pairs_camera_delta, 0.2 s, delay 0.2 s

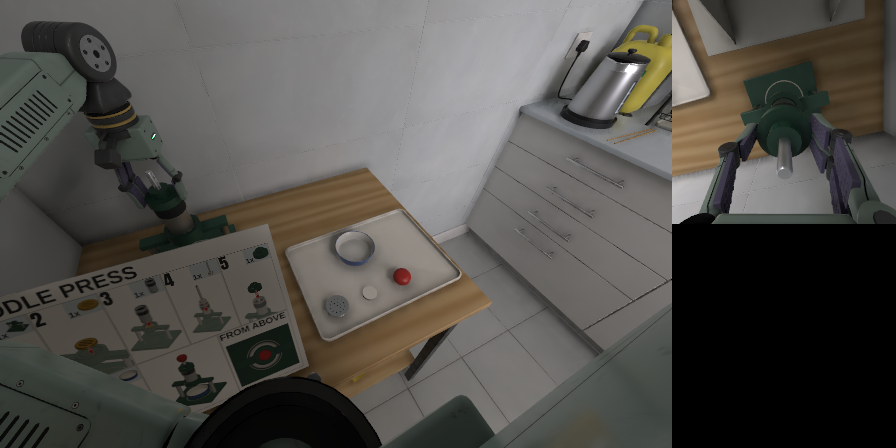R -353 -62 534, 0 68 73, -98 13 -12, 64. Base. Head -26 47. Camera 575, 0 -69 -73

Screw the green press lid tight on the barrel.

position x=+0 y=+0 z=+0 rotation rx=-0.1 ry=+0.7 rz=+0.7 grip=+12 | base forward=+0 left=+0 turn_left=+0.0 | head pan=+0.2 tilt=-0.1
